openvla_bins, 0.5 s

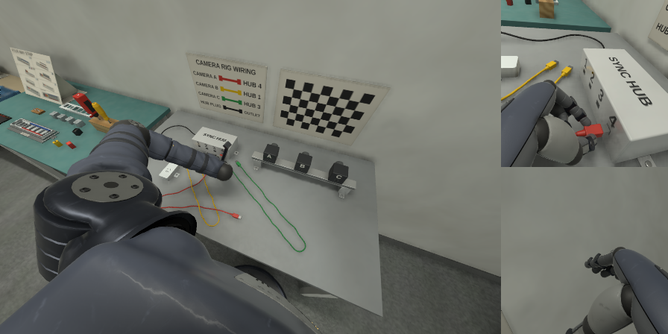R 524 55 258, 4 -44 90, 91 -37 -22, 96, tips 15 -12 123, 21 106 124, 4 106 125, -13 107 122, -28 104 102. L -159 -49 852, 21 -12 97, 95 28 -17, 3, tips 15 -34 123, 16 -59 125, 7 -45 63, -10 -43 56, -22 -41 51. Base. Head 34 53. Camera 694, 0 -60 -80

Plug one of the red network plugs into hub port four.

128 128 128 128 128 128 255 128 128 128 128 128 128 128 128 128 128 128 128 128 128 128 129 125 129 130 128 128 0 128 128 128 128 128 128 128 128 128 128 128 128 128 128 128 128 128 128 128 128
